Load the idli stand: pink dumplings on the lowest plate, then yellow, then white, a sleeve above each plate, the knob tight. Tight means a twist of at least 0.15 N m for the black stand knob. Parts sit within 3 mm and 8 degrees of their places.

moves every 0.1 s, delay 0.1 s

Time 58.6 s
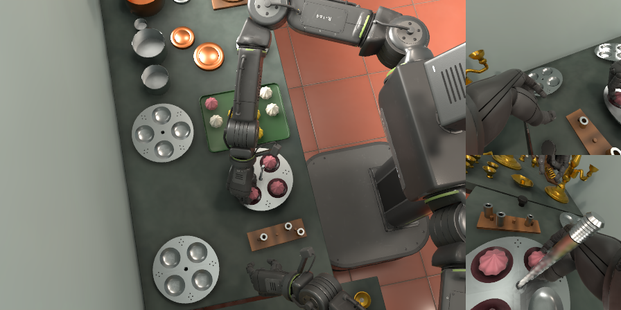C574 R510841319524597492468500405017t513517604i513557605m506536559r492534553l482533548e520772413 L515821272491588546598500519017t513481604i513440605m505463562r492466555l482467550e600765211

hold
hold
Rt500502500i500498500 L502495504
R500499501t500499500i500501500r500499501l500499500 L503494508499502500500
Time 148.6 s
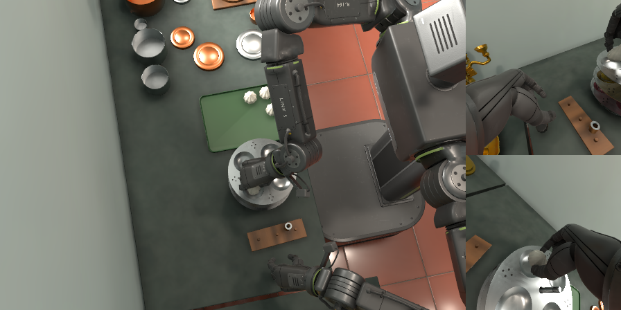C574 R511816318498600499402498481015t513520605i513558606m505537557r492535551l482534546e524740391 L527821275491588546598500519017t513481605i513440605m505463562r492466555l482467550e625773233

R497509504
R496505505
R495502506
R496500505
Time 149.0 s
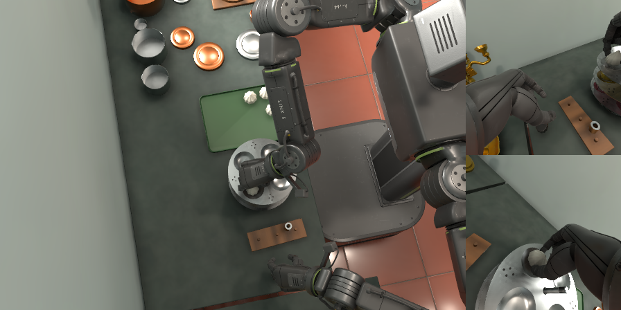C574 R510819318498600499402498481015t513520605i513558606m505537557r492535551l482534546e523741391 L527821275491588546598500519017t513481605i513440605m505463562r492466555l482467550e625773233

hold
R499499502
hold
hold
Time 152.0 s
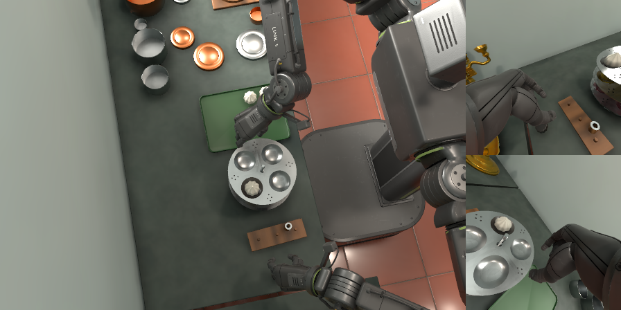C574 R509809350498600499417498444027t513512605i513567606m505537562r492533556l482533550e526737438 L527821275491588546598500519017t513481605i513440605m505463562r492466555l482467550e625773234

R503530566500477499500e526541580
R503533565500478499500e532553577
R502536564501478499500e538559571
R502540562501479500500e543559561
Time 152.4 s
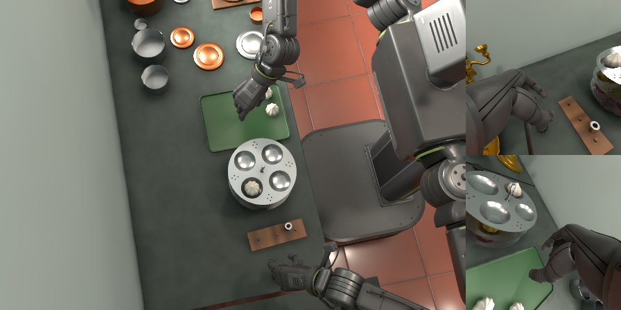C574 R510819371500600499433499425027t513512605i513567606m505537562r492533556l482533550e536753463 L527821275491588546598500519017t513481605i513440605m505463562r492466555l482467550e625773233

R502543557501480500500e543552549
R502541545501485500500e533538532
R502536532
R501524518
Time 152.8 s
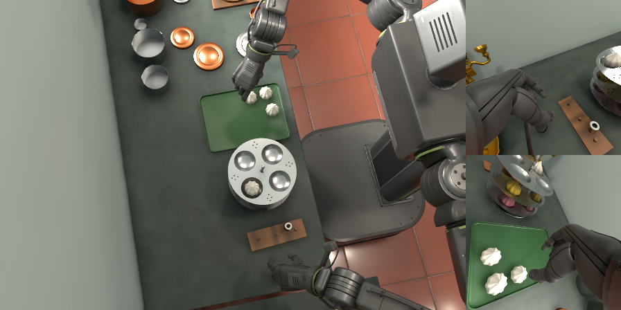C574 R510832389500600499450500414027t513512605i513567606m505537562r492533556l482533550e548767476 L527821275491588546598500519017t513481605i513440605m505463562r492466555l482467550e625773233

hold
R501504503500499501500
R501501501
hold
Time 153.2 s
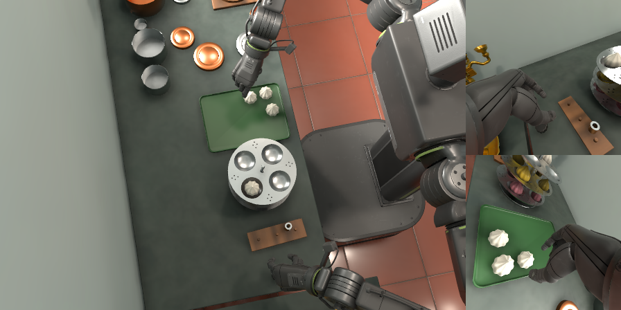C574 R510837392500600500451500413027t513512605i513567606m505537562r492533556l482533550e549768477 L527821275491588546598500519017t513481605i513440605m505463562r492466555l482467550e625773233

hold
R501504496
R502510492
R502517491
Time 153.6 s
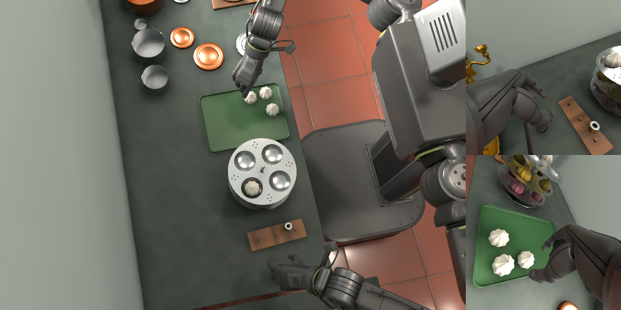C574 R510838391500600500452500412027t513512605i513567606m505537562r492533556l482533550e548768476 L527821275491588546598500519017t513481605i513440605m505463562r492466555l482467550e625773233

R502522493500500499500
R502524497
R502522499
R501515500
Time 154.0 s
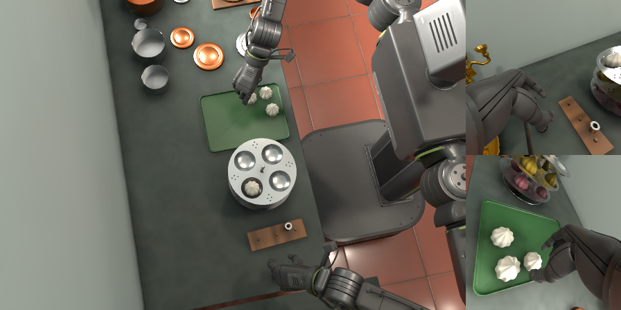C574 R511845389501600500452500412027t513512605i513567606m505537562r492533556l482533550e544771474 L527821275491588546598500519017t513481605i513440605m505463562r492466555l482467550e625773233

hold
hold
Rt500503500i500497500
Rt500505500i500495500
Rt500505500i500494500
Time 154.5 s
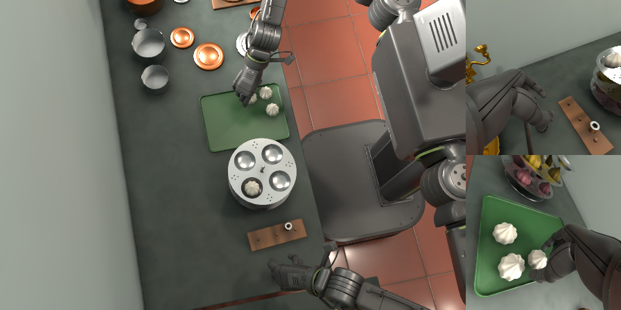C574 R510847389501600500452500412025t513514605i513565606m505537562r492533556l482533550e544772473 L527821275491588546598500519017t513481605i513440605m505463562r492466555l482467550e625773233

Rt500505500i500494500
Rt500505500i500494500
Rt500500499i500497500
Rt500504499i500494499m500500499r500500499l500500499
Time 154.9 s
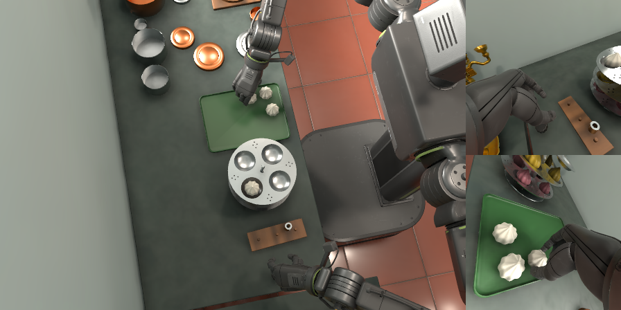C574 R510847389501600500452500412018t513518605i513560606m505537562r492533556l482533550e544772473 L527821275491588546598500519017t513481605i513440605m505463562r492466555l482467550e625773233

Rm500500497r500500498l500500498
R501498500t500506499i500494498r500500497
R502489497500501501500i501495499m500500497l501500498
R503477493500504501500r500500498
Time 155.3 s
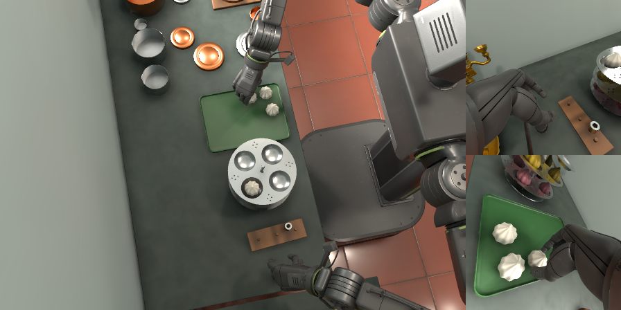C574 R510847389501600500452500412017t513518604i512558605m505537560r492533553l482533548e544772473 L527821275491588546598500519017t513481605i513440605m505463562r492466555l482467550e625773233

R506466484500510500500r500501498l500501498
R508459475500517500500e487487490
R510457467500521500500e477487480
R511458463500524501500e469486470
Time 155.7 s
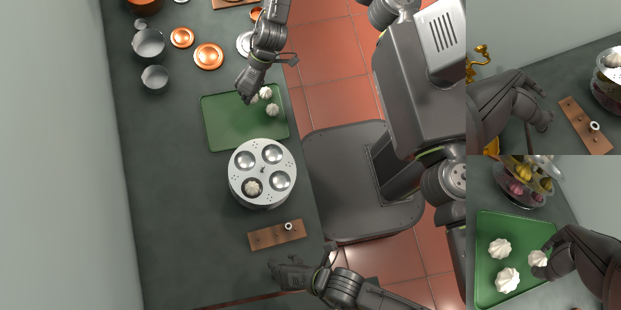C574 R512837383501600500442500419016t512518604i513558606m505537558r492534551l482534546e541768471 L527821275491588546598500519017t513481605i513440605m505463562r492466555l482467550e625773233

R512461460500525500500e463485461
R512463458499526500500e460483452
R513465456499525500500e459477441
R513467454499525500500e462467432
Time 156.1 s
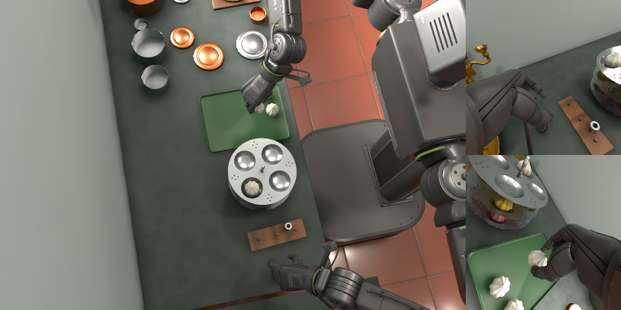C574 R515826372500600501424501435016t512519604i513558606m505537558r492534551l482534546e532765462 L527821275491588546598500519017t513481605i513440605m505463562r492466555l482467550e625773233

R513469453500525500500e469454422
R514471452500525501500e479446415
R515475450500525501500e491441410
R515481450500524501500e503443409 L501499501
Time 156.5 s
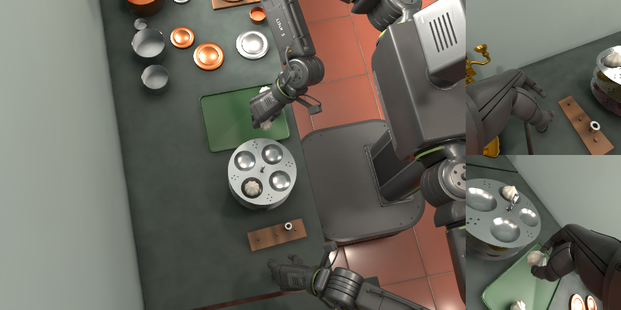C574 R519816357501600500409501458015t513519604i513557605m505537558r492534551l482534546e521752438 L527821275491588546598500519017t513481605i513440605m505463562r492466555l482467550e625773233

R512495457500518500500e509456422
R509507468500511500500e510472440
R505510482e507487464
R503507492
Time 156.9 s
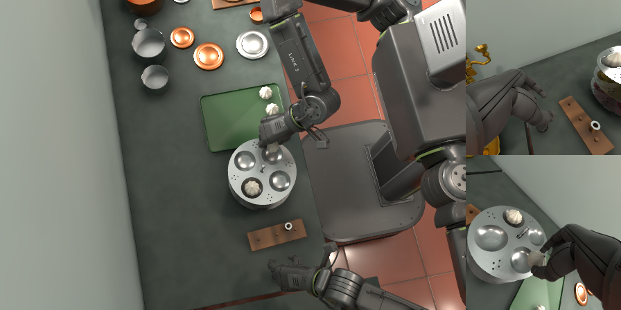C574 R523813341500600501402501480015t513519604i513557605m505537558r492534551l482534546e522736409 L527821275491588546598500519017t513481605i513440605m505463562r492466555l482467550e624773233

hold
hold
hold
hold
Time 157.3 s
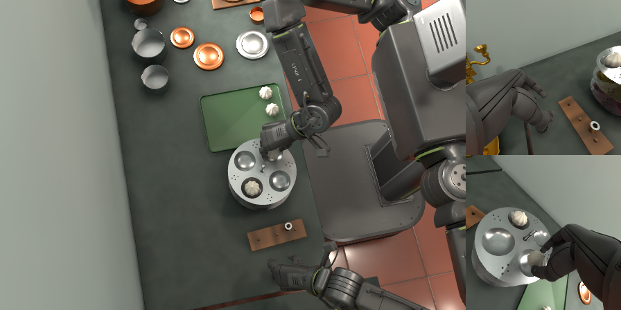C574 R523814340500600500402501481015t513519604i513557605m505537558r492534551l482534546e523735408 L527821275491588546598500519017t513481605i513440605m505463562r492466555l482467550e625773233

R501503501499500503500e502498494
R501507502499500505500e504496488
R501511502499500505500e504496485
R501513501t501503500m500500499e503497486
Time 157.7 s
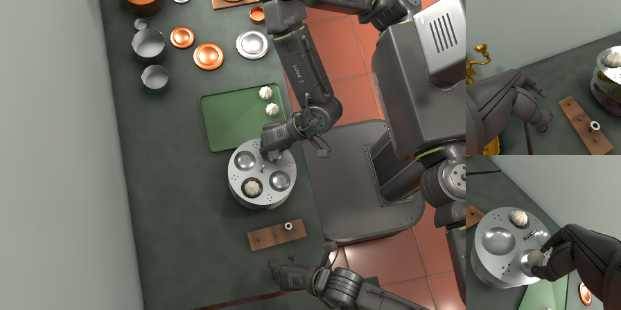C574 R523816340497600500402497481015t513519604i513557605m505537558r492534551l482534546e523734405 L527821275491588546598500519017t513481605i513440605m505463562r492466555l482467550e625773233

R501510501t500501500i500499500m500500499
Rt500499500i500501500m500500501
Rt500499500i500502500m500500501
Rt500498500i500502500
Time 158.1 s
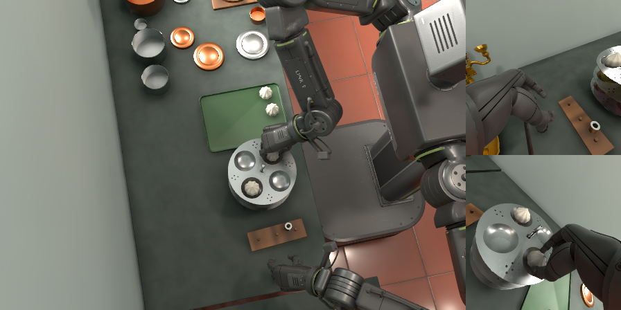C574 R523819340496600499402496481017t513518604i513559606m505537558r492534551l482534546e524734403 L527821275491588546598500519017t513481605i513440605m505463562r492466555l482467550e624773233

Rt500497500i500502500
Rt500498500i500502500
Ri500503500m500500501r500500501l500500501
R501499502t500501500i500502500m500500502r500500502
R501492505m500500503l500500501e508488501
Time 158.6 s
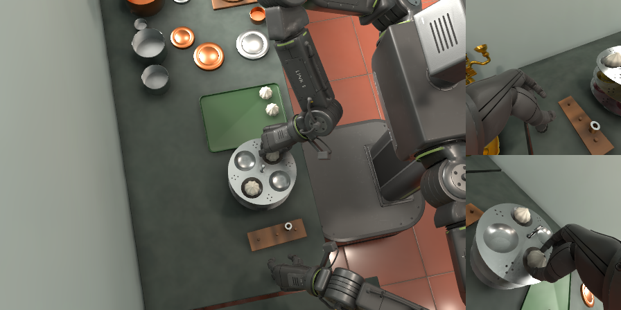C574 R523819340496600499402496481021t513516604i513562606m505537559r492534552l482534547e524734403 L527821275491588546598500519017t513481605i513440605m505463562r492466555l482467550e624773233

R502487511501501500500t500498500i500502500r500500502l500500501e513478504
R503489526506503501500t500496500i500504500m500500502r500500503l500499503e515476507
R505497541512505500500t500496500e511482509
R505508552516507500500e512484502
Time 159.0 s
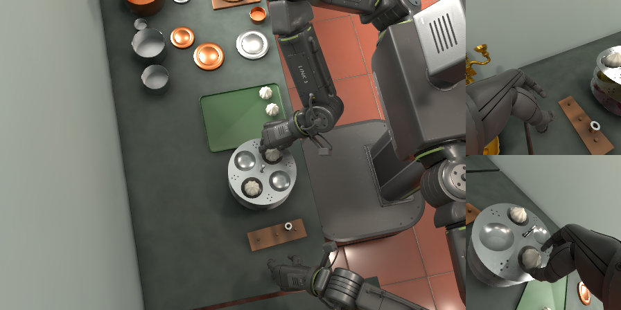C574 R524816344495600503402496482024t512514604i513565606m505536562r492534555l482533549e528728405 L527821275491588546598500519017t513481605i513440605m505463562r492466555l482467550e625773233

R505517557519508500500e511486493
R504524558520509500500e507493487
R504528557521509500500
R504533554521508500500e495513479
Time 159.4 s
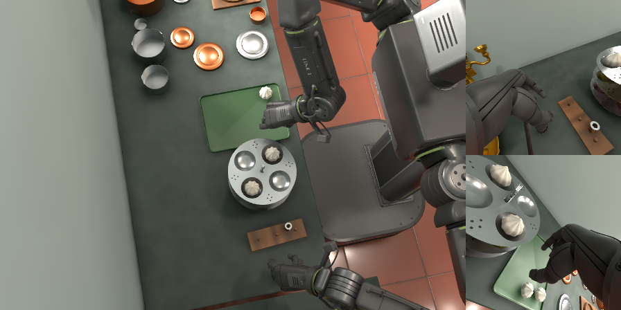C574 R525820360496598520401498489026t512513604i513566606m505536562r492534556l482533550e530724404 L527821275491588546598500519017t513481605i513440605m505463562r492466555l482467550e624773233

R503537549519507500500e493518473
R502537537514505500500e491522473
R502532524
R501521513
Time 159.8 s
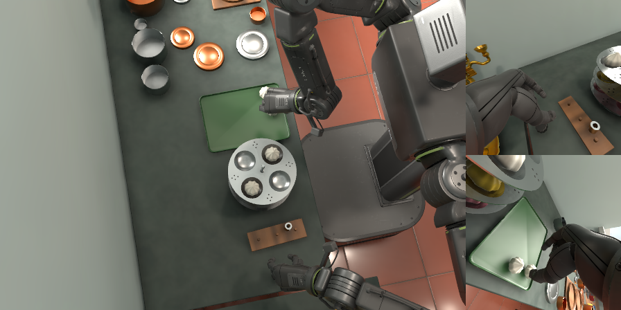C574 R526833377499591540400500497026t512512604i513566606m505536562r492534556l482533550e527731396 L527821275491588546598500519017t513481605i513440605m505463562r492466555l482467550e624773233

hold
R501504503
hold
hold
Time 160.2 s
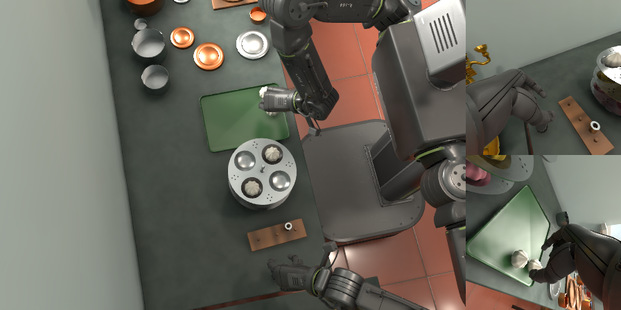C574 R526837379499591542400500498026t512512604i513566606m505536562r492534556l482533550e526733394 L527821275491588546598500519017t513481605i513440605m505463562r492466555l482467550e625773233

hold
R501505501
R502512501
R502519501500501501500e490523494
R502523501e485531499
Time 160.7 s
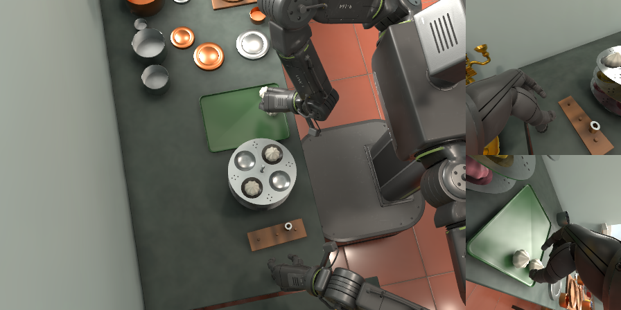C574 R526839379499591542400500498026t512512604i513566606m505536562r492534556l482533550e525736393 L527821275491588546598500519017t513481605i513440605m505463562r492466555l482467550e624773233

R501523501
R501521501
R501514501
hold
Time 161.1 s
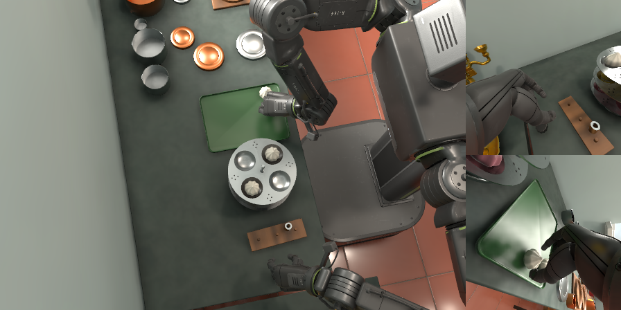C574 R526846379499591542400499499026t512512604i513566606m505536562r492534556l482533550e521745392 L527821275491588546598500519017t513481605i513440605m505463562r492466555l482467550e625773233

hold
Rt500504500i500497500
Rt500506500i500495500
Ri500494500
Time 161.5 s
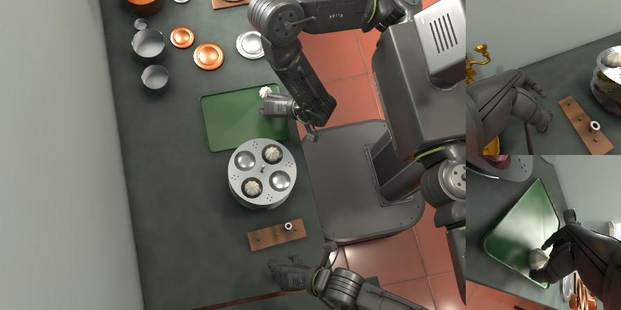C574 R526847379499591542400499499024t513514604i513565606m505536562r492534556l482533550e521746392 L527821275491588546598500519017t513481605i513440605m505463562r492466555l482467550e625773233

Rt500504500i500494499
Rt500504500i500494499
Rt500501500i500498500
R501498501t500504499i500496499m500500499r500500498l501500499
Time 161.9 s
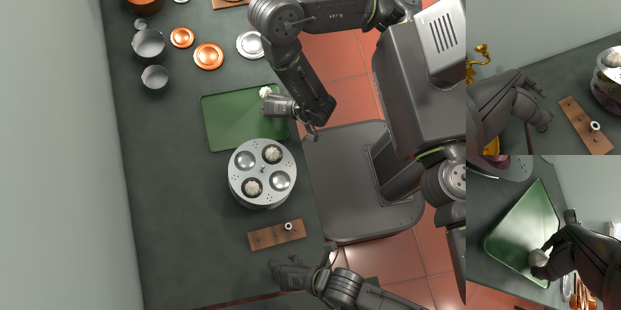C574 R526847379499591542400499499017t512518605i513560605m505536562r492534556l482533550e521746392 L527821275491588546598500519017t513481605i513440605m505463562r492466555l482467550e625773233

R501488499500498500500m500500497l501500498
R503476496500496500500t500504499i500495499r499500497e511474501
R506461487500490500500m500500497l500500498e518460501
R510451477500484500500r500500498e524452502
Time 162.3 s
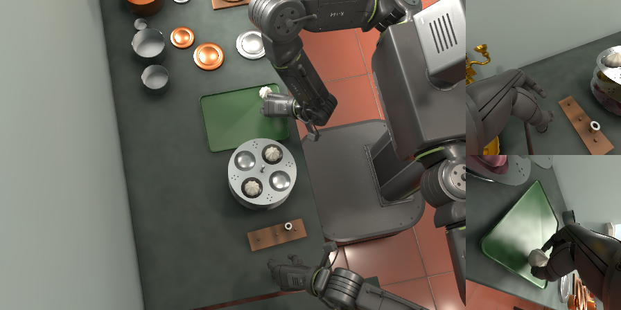C574 R526843378498591542400499496017t512518604i512559605m506537559r492534553l482533548e524739392 L527821275491588546598500519017t513481605i513440605m505463562r492466555l482467550e625773233

R512447467500479500500l500501498e527453503
R512449460500476500500e527457504
R512453455500475500500e525464503
R510457451500474500500e523471502
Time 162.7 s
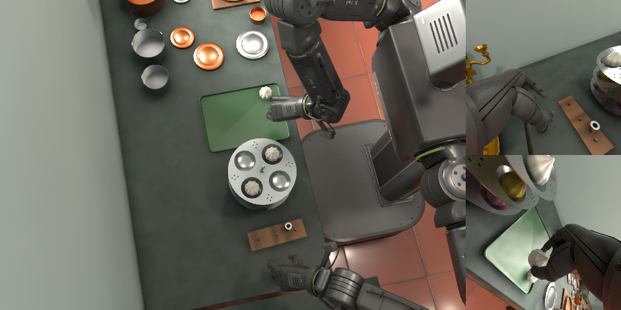C574 R529827367488591541404499474016t512519604i512559605m506537558r492534551l482534546e532725393 L527821275491588546598500519017t513481605i513440605m505463562r492466555l482467550e624773233

R509461447500474500500e519478500
R506465444500474500500e513486499
R503470440499474500500e503497498
R500476438499475500500e493509497
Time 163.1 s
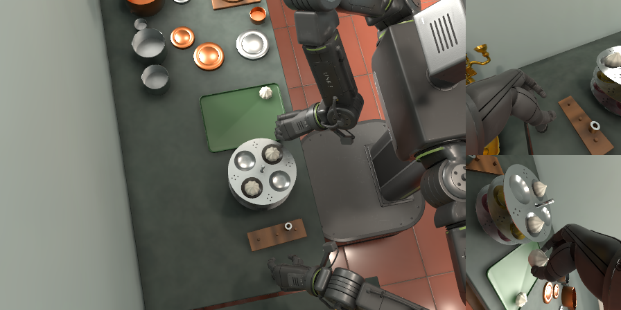C574 R531814350477590536415500447016t512519604i512558605m506536558r492534551l482534546e537719393 L527821275491588546598500519017t513481605i513440605m505463562r492466555l482467550e624773233

R496485436499475499500e480525494
R492494438499477500500e472540491
R491507450499483500500e470547488
R492517465499489500500e475546487
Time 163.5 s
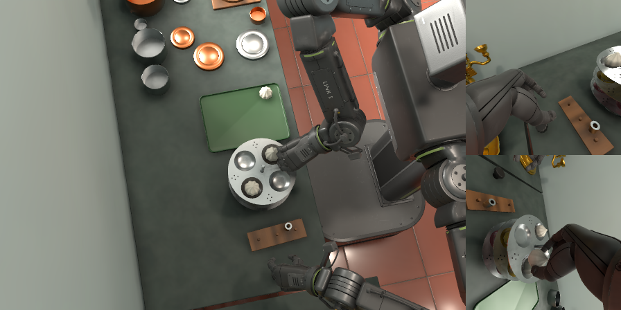C574 R530810329469591529432500427016t512519604i512558605m506536558r492534551l482534546e530729390 L527821275491588546598500519017t513481605i513440605m505463562r492466555l482467550e624773233

R495516481e483534490
R498511491
hold
hold
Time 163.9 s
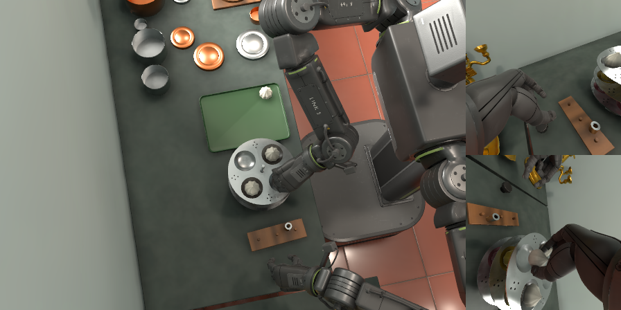C574 R528814322467591527437500422016t512519604i512558605m506536558r492534551l482534546e526737388 L527821275491588546598500519017t513481605i513440605m505463562r492466555l482467550e624773233

hold
hold
R500504502 L503495506500503500500
R499509502e494513500 L506492511501507500500
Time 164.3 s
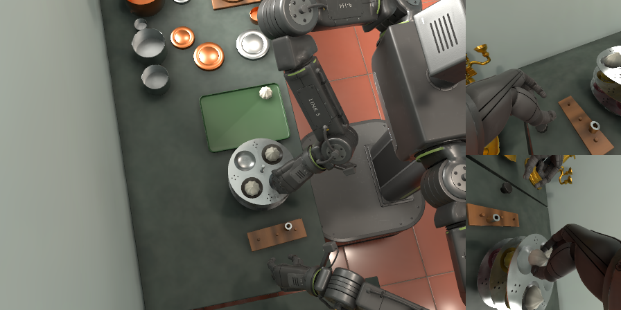C574 R528815322467591526437500422016t512519604i512558605m506536558r492534551l482534546e526737388 L527821275491588546598500519017t513481605i513440605m505463562r492466555l482467550e624773233

R500513501e492519499 L509498518502513500500
R500514501i501497500e491521499 L512509524503519500500
R500510501t500501500i500499500e494515498 L513519528503523500500
Rt500499500i500501500 L514523529503525500500
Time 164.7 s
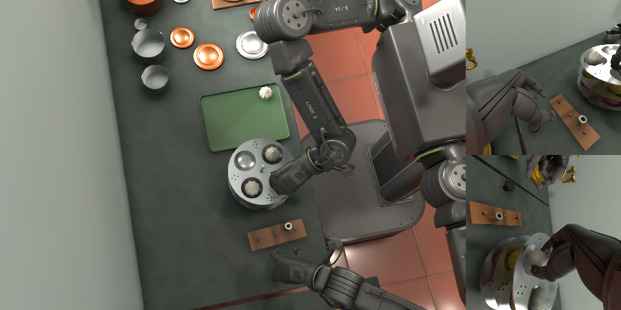C574 R528819322467591526437500422016t512519604i513558605m506536558r492534551l482534546e524743388 L531822282500587549600499501017t513481605i513440605m505463562r492466555l482467550e623773233

Rt500498500i500501500 L514524529503525500500
Rt500498500i500502500 L514526528503525500500
Rt500498500i500502500 L511528523503520500500
Ri500502500 L508528516502514500500
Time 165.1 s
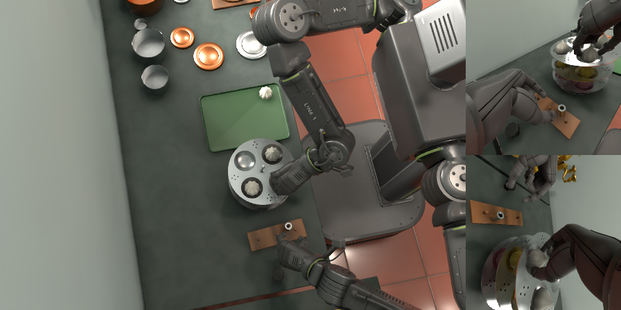C574 R528819322467591526437500422019t512517604i512561605m506536558r492534551l482534546e523743388 L535831290514585550597500474017t513481605i513440605m505463562r492466555l482467550e617773233

Ri500502500m500500502r500500502l500500501 L505521510501508500500
Rt500499500i500502500m500500503l500499502
Rm500500503l500499502
R501498502t500497500i500503500m500500502r500500502l500499502
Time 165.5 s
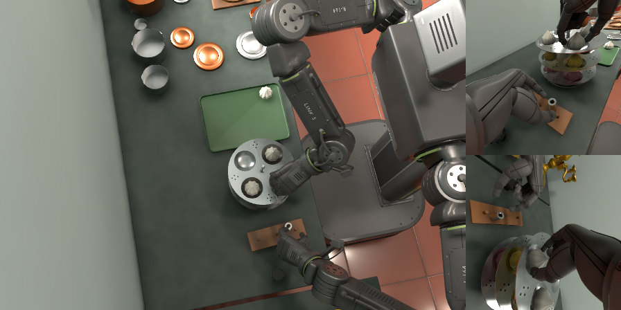C574 R528819322467591526437500422021t512516604i512563605m506536561r492534553l482533548e523743388 L537836293517585550595500468017t513481605i513440605m505463562r492466555l482467550e614774232

R501490504t500496500i500504500m500500502
R501481510499500499500i500503500l500500501e502484514
R499474525496499495500r500500501l500500501e499479537
R497473542494498491500e495481563
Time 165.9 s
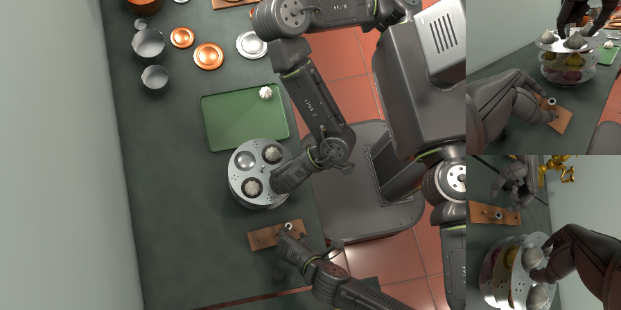C574 R528815325468591525437500422026t512512604i512566605m506536562r492534555l482533549e523740392 L537836292517585550595500467017t513481605i513440605m505463562r492466555l482467550e614774232

R494480557492497488500e492491585
R492489565491496486500e494503598
R490499569490496485500e500516607
R490506569490495485500e510525609
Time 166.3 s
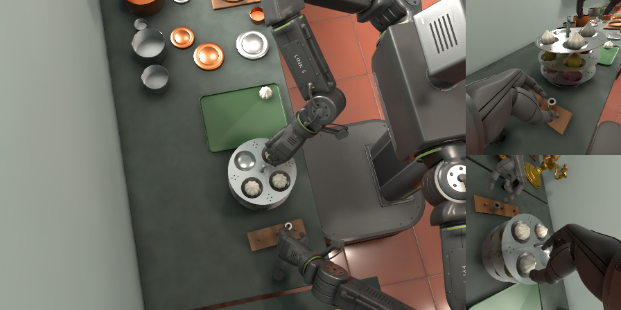C574 R525810343481597515441501420027t512512604i512566605m506536563r492534555l482533550e521739421 L537836293517585550595500468017t513481605i513440605m505463562r492466555l482467550e614774232

R490512569490496485500e522532607
R490517568490496485500e534535602
R489521567490496485500
R488523565490496485500
